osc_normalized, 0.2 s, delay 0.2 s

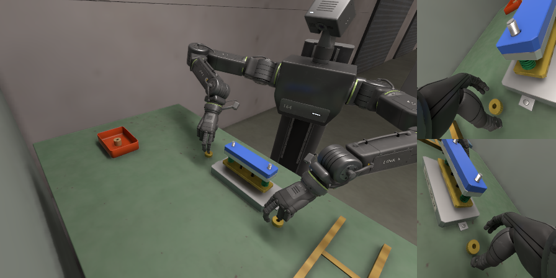R 463 -249 909, 0 0 -100, 97 23 0, 59, tips 13 3 105, 20 75 106, 6 75 106, -8 34 55, -18 33 49. L 617 61 890, 0 0 -100, -69 72 0, 59, tips 13 -3 105, 20 -75 106, 6 -75 106, -8 -34 55, -18 -32 50. Camera 1062 68 1368, -74 -40 -54, -51 86 7

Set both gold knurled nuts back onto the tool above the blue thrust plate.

[0.000, 0.001, -0.002, 0.000, 0.000, 0.000, -0.46, 0.000, 0.000, 0.000, 0.000, 0.000, 0.000, 0.000, 0.000, 0.000, 0.000, 0.000, 0.000, 0.000, 0.000, 0.000, 0.000, 0.000, 0.000, 0.000, 0.000, 0.000, -0.46, 0.000, 0.000, 0.000, 0.000, 0.000, 0.000, 0.000, 0.000, 0.000, 0.000, 0.000, 0.000, 0.000, 0.000, 0.000]
